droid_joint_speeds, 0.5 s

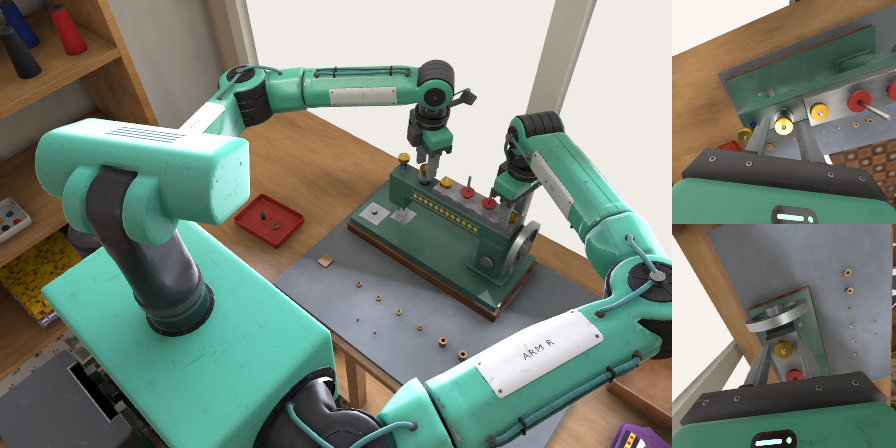R joints 100 26 -103 79 -80 83 150, 684 -132 258, 0 0 -100, -99 15 0, 40. L joints 91 20 -86 76 89 -95 -153, 681 78 268, -1 1 -100, -47 -88 0, 40. Torso joints 736. Base. Camera -33 -382 1068, 44 47 -76, 68 -73 -6

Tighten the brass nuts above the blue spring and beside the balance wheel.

[0.14, 0.04, 0.06, -0.01, 0.09, 0.15, -0.04, 0.64, 0.14, 0.03, 0.06, -0.06, 0.10, -0.14, 0.12, 0.64, 0.007, 0.000, 0.000, 0.000]
